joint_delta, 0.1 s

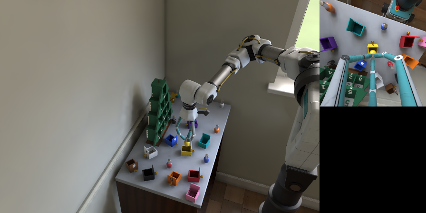R joints 68 53 -96 121 66 -78 -5, 459 -194 888, 0 1 -100, 22 97 0, 9, tips 0 -10 199, 10 6 199, -10 6 199. Torso joints 481. Base. Camera 210 759 1912, 29 -71 -64, -93 -37 -1

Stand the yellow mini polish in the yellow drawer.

R499500499501497500501491t500508498i488494496m512492495 B500500500
